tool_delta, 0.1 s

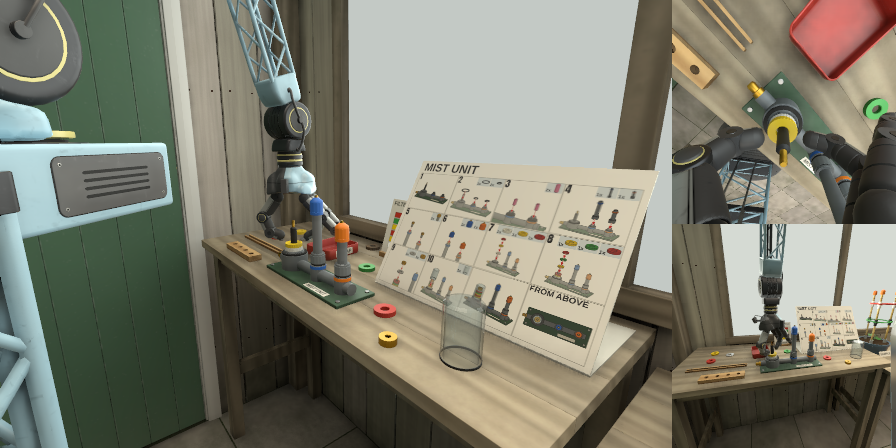R -105 231 847, 2 100 0, 99 -2 -13, 46, tips 0 -36 158, 30 122 160, 0 34 161, -30 124 158. Camera 312, 0 23 97, 100 1 0

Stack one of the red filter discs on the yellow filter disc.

R499500469500500500501t500499500i500503497m500500500r500501499
